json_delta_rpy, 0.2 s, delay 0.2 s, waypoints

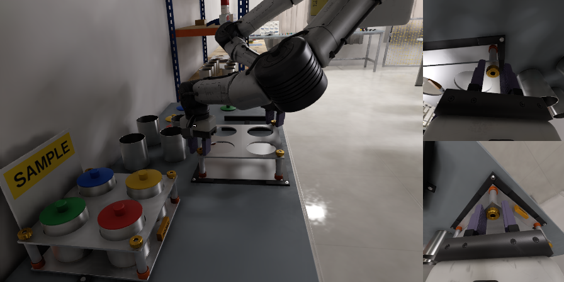R 209 -30 101, 1 0 -100, -68 73 -1, 32. L 478 172 104, 0 0 -100, 92 -40 0, 32. Base. Camera 421 908 471, 3 -91 -42, -100 0 -5

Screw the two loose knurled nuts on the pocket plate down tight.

{"right": {"position": {"x": 0.6, "y": -0.5, "z": 0.1}, "rotation": {"roll": 0.0, "pitch": 0.2, "yaw": 32.7}, "grip": 0.20}, "left": {"position": {"x": 0.2, "y": 0.4, "z": -0.6}, "rotation": {"roll": 0.0, "pitch": 0.0, "yaw": 27.4}, "grip": 0.20}, "base": {"forward": 0.0, "left": 0.2, "turn_left": 0.0}}
